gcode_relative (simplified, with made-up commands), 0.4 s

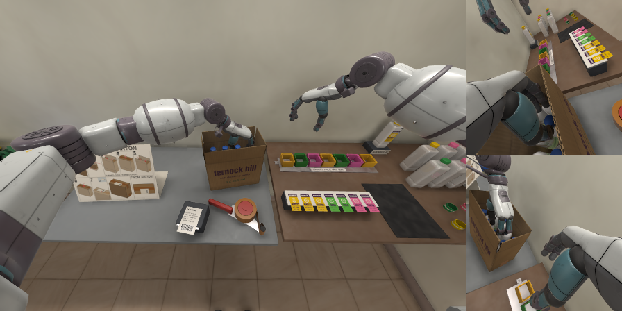R 691 -301 1163, 1 -1 -100, 77 63 0, 85, tips 21 5 153, 34 110 155, 9 111 155. L 680 -35 1004, 0 0 -100, -28 96 0, 38, tips 21 -29 153, 34 -87 155, 9 -86 154. Base. Head 0 46. Camera 134 0 1531, 70 0 -72, 0 -100 0

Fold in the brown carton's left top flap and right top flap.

T1 G91 G1 X0.0 Y0.0 Z0.0 A0.0 B0.0 C0.0 S85.4
T2 G91 G1 X1.7 Y0.4 Z76.0 A0.0 B0.0 C0.0 S37.3
